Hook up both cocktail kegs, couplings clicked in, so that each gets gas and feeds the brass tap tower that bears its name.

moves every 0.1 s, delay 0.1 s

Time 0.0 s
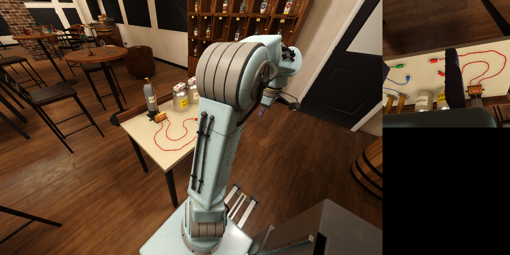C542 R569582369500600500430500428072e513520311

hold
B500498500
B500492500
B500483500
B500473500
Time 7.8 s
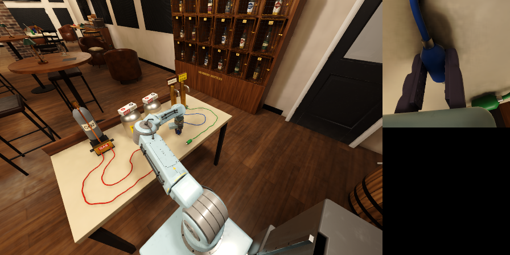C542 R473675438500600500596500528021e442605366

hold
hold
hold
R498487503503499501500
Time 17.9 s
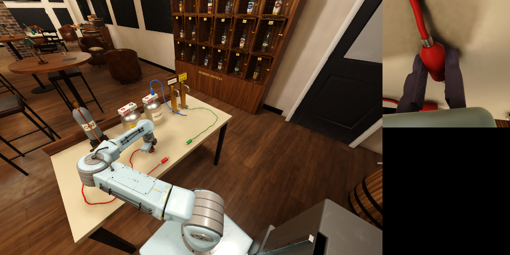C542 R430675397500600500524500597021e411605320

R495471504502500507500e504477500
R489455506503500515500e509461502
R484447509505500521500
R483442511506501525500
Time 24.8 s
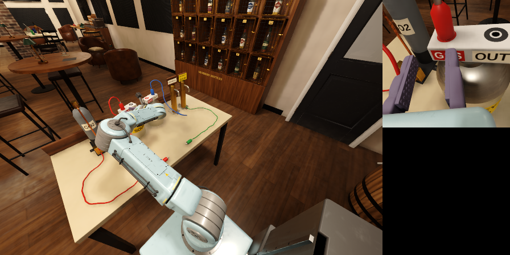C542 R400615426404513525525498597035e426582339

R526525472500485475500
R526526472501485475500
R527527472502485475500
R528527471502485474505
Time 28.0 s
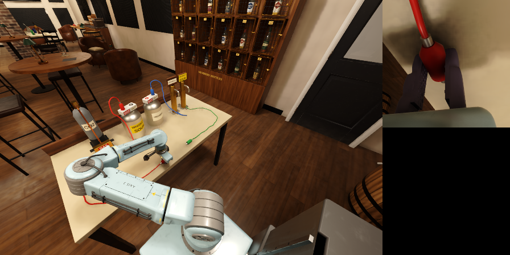C542 R452675376500600500428500569021e409602311

R498488505498503502500
R495476512496507505500
R492468521493513508500e516470528
R489465528491519511500
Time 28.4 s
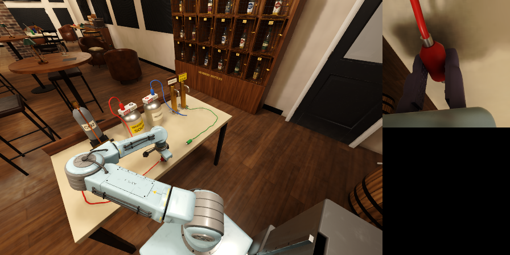C542 R451670378496600497432500573021e411596314

R488465532491521513500
R488466532492522515500
R487468532493522515500
R487468532495522516500
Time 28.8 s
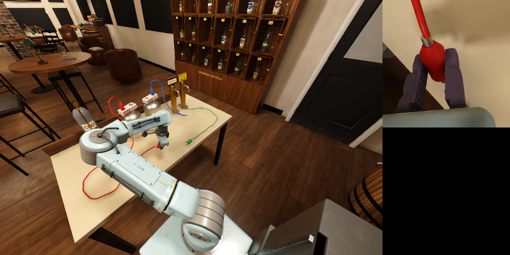C542 R446655391476596488457500590021e420583329

R487468532497521516500e517490521
R487468535497522517500
R487468537499521518500
R487466539500520519500
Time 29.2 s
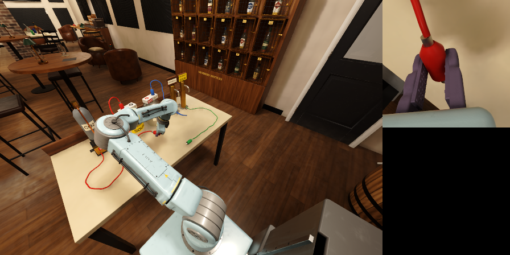C542 R441641406451587494488500599021e428577339

R486464541502519520500
R485463544503517521500e508507515
R485461544505515521500e507511516
R485460545506513521500e507512517
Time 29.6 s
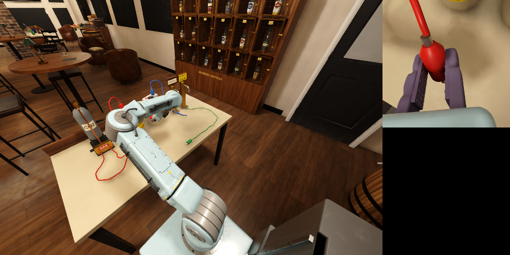C542 R435625424429569512517500599021e434577346

R484461545507510521500e509513518
R484463546507509521500e511514520
R483467549508508522500e513517522
R483473551510508522500e515517523
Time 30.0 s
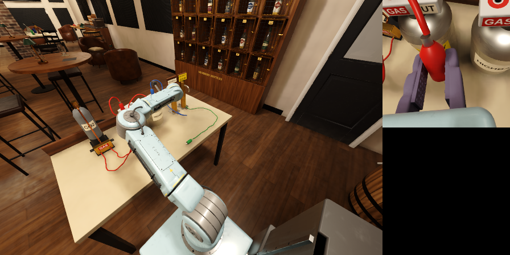C542 R428607443415543529533501595021e438583354

R483486550510508521500e516517522
R484496545509509519500e513518518
R485503536507509515500e508518513
R487507525506508510500
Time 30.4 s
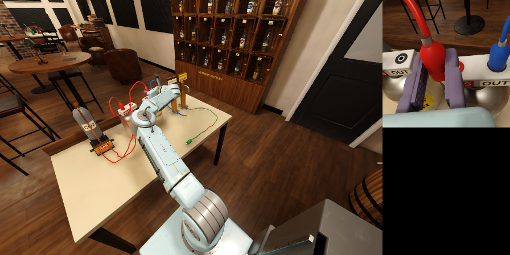C542 R420600464410511542543500590021e445590364

R492506512504505505500
hold
R500501500500501501500
hold
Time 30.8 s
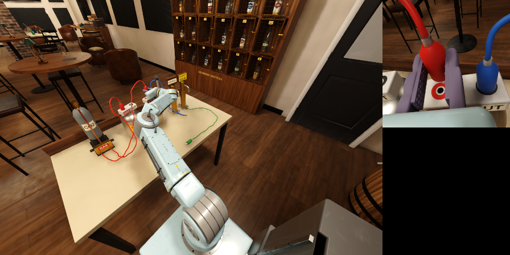C542 R417601471413500549549500587021e446594366

hold
hold
hold
R498504498
R496508496
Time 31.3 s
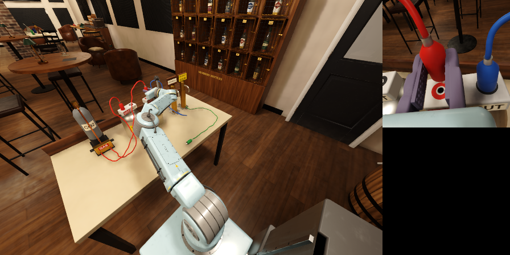C542 R417602471413500550550500587021e446594366

R495510496
R496510496
R498510497
R499511499
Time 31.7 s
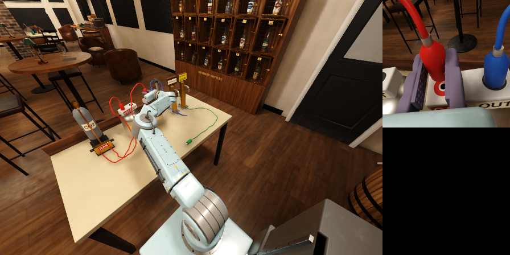C542 R415605469413500550550500587021e444595365

R500512500
R500513500e498510502
R500517501500500499500e498513502
R499521501
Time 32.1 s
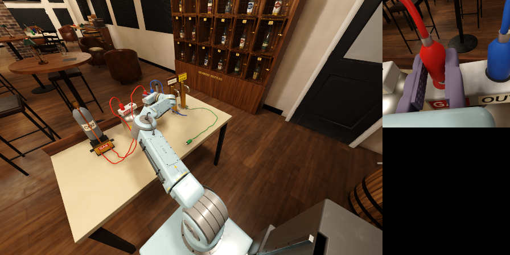C541 R415609469413499550550500587021e443597365

R499522501
R499525501
R499524502
R499520501
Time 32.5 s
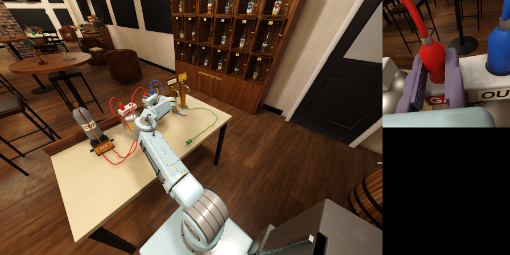C541 R415611469413496549550500587021e443599366

R499513501
R499506501
R499501501
R499498501
